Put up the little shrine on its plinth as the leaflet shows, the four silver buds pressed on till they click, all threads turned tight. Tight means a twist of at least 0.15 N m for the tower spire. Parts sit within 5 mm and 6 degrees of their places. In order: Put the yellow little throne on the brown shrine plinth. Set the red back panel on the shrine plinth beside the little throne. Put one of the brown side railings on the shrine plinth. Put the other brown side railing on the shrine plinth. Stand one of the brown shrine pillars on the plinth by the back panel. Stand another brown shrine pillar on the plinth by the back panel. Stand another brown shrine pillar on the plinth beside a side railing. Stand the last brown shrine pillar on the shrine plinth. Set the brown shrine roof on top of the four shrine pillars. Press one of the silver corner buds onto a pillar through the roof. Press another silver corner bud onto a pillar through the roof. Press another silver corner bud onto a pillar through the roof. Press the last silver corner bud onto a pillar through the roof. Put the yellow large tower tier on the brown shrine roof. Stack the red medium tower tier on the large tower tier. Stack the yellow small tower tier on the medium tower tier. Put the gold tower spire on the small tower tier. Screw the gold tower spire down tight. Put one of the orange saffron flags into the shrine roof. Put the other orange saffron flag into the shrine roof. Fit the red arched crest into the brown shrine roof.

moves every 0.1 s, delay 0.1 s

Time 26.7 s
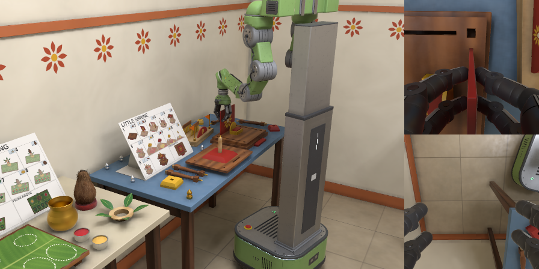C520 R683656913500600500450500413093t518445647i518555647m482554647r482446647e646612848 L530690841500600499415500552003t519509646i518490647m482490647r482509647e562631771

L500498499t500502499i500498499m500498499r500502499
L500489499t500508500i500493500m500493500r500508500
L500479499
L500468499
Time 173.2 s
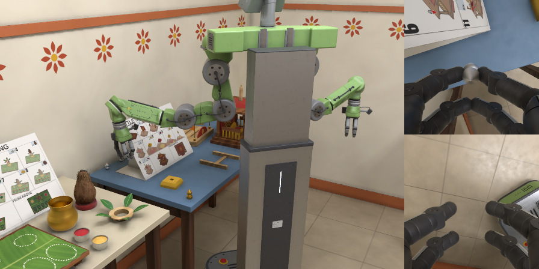C520 R691682761500600500471500404030t519477647i518523647m482523646r482477646e628639722 L413685695510599509564500423010t519512647i518486647m482494643r482506643e482635685

L483439513500497499500t499489495i500517493m500507497r500493497
L481442520500497500500e475457508
L480447528501497500500t500490495i500516493m500506497r500494497
Re500500500 L482455538501496500500i500515494m500505498e476466516
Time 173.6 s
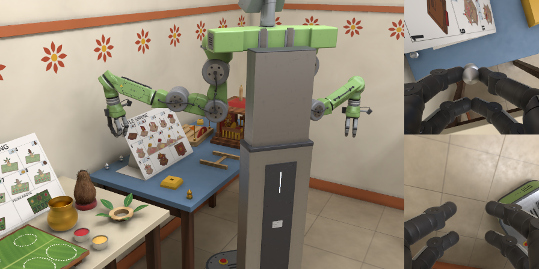C520 R691682761500600500471500404030t519477647i518523647m482523646r482477646e628639722 L406659701510599509567500426010t518512647i518486647m482494643r482506644e474616688

L486463548500496500500r500495498
L494471555500496500500t500488495i500517492m500507496r500493496e484480525
L502478559501496500500t500487494i500519491m500509495r500491495
L511484560501496501500i500520491m500510495r500490495
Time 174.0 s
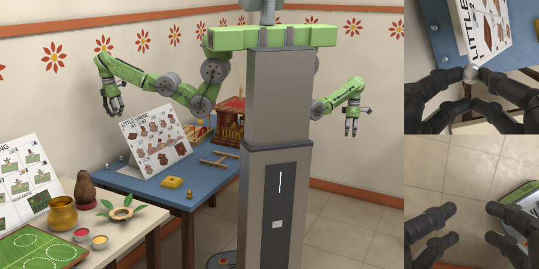C520 R691682761500600500471500404030t519477647i518523647m482523646r482477646e628639722 L399643721510599509572499430010t519512646i518486647m482494643r482506644e464603697

L518488559501496501500t500486494i500520491e504497526
L525491556501497501500t500485493i500521490m500511494r500489494e507501525
L529492555501497500500i500522490
L533493553501497500500
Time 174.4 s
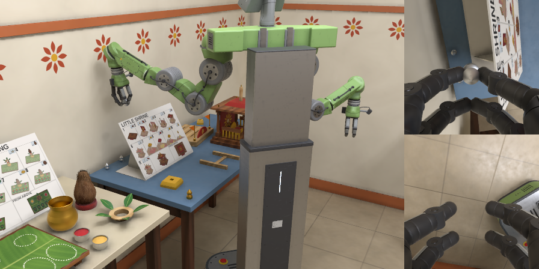C520 R691683761500600500471500404030t519477647i518523647m482523646r482477646e628639722 L406638748509599510575500434010t519512646i518486646m482494643r482505643e466600709

L536495551501497500500e515501523
L540496549501497500500m500512495r500488494e516503523
L542496547501498500500e517501521
L544496545501498500500e519499521
